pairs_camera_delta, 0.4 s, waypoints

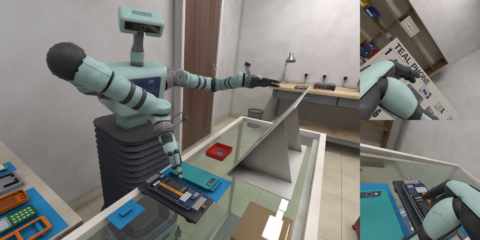R 1 148 593, 32 92 23, 3 23 -97, 61, tips 13 -11 103, 12 89 104, 5 36 62. L 359 -165 819, -35 14 -93, -91 -30 29, 81, tips 13 10 103, 18 -89 104, 3 -89 105. Base. Camera 393, 2 -94 -34

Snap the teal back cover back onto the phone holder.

R: position x=+28 y=-4 z=+14 rotation rx=+0.6 ry=+26.0 rz=-2.3 grip=-1 thumb thumb_x=+0 thumb_y=+0 thumb_z=+0 index index_x=+0 index_y=+0 index_z=+0 middle middle_x=+0 middle_y=+0 middle_z=+0 | L: position x=+0 y=+0 z=+0 | base forward=+0 left=+0 turn_left=+0.0
